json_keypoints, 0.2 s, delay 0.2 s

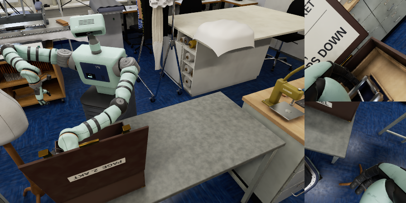R 329 -207 241, -62 -7 -79, 78 9 -62, 34, tips 12 16 104, 18 63 105, 3 63 105. L 705 227 137, 1 0 -100, -73 -68 0, 42, tips 13 -11 105, 18 -65 105, 4 -66 104. Base. Camera 1057 682 935, -76 -24 -61, -29 96 -2
{"right": {"points": [403.2, -199.1, 335.3, 308.3, -209.9, 257.8, 350.5, -205.0, 224.3], "thumb": [12.4, 16.2, 104.2], "index": [17.7, 62.7, 105.3], "middle": [2.9, 63.0, 105.0]}, "left": {"points": [704.5, 227.1, 256.9, 682.4, 206.1, 136.7, 728.0, 248.1, 137.0], "thumb": [12.9, -11.2, 104.5], "index": [18.2, -65.4, 105.2], "middle": [4.1, -66.1, 104.2]}, "base": [0.0, 0.0, 0.000]}

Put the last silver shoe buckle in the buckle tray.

{"right": {"points": [403.2, -199.2, 335.3, 308.2, -210.1, 257.8, 350.5, -205.2, 224.3], "thumb": [12.5, 16.0, 104.2]}, "left": {"points": [703.7, 227.4, 256.1, 682.2, 207.0, 136.0, 726.6, 248.0, 136.3], "thumb": [12.9, -10.1, 104.5], "index": [18.1, -66.5, 105.2], "middle": [3.9, -67.2, 104.2]}}
